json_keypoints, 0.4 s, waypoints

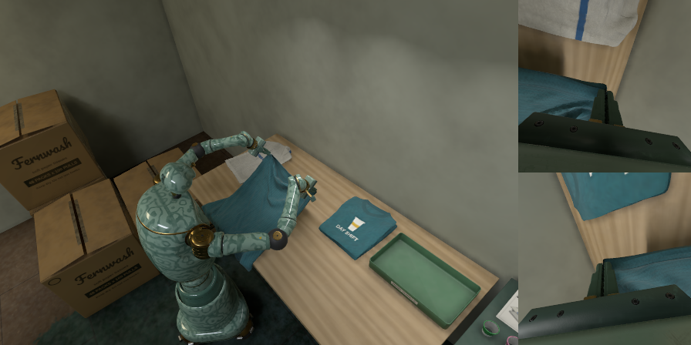R 719 -213 216, 63 15 -76, -77 0 -64, 2. L 719 214 213, 63 -13 -76, 77 0 64, 3. Base. Camera -14 -1111 1428, 33 67 -67, 82 -55 -14
{"right": {"points": [643.2, -230.9, 307.7, 727.1, -213.3, 222.9, 710.2, -213.4, 209.0]}, "left": {"points": [643.1, 229.9, 304.8, 727.6, 213.7, 220.4, 709.8, 213.8, 205.7]}, "base": [0.0, 0.0, 0.000]}

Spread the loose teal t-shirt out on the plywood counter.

{"right": {"points": [643.9, -230.6, 307.6, 726.9, -213.0, 222.2, 711.5, -213.1, 209.5]}, "left": {"points": [643.7, 230.0, 304.7, 727.0, 213.8, 219.2, 711.5, 213.8, 206.5]}, "base": [28.3, 0.0, 0.000]}
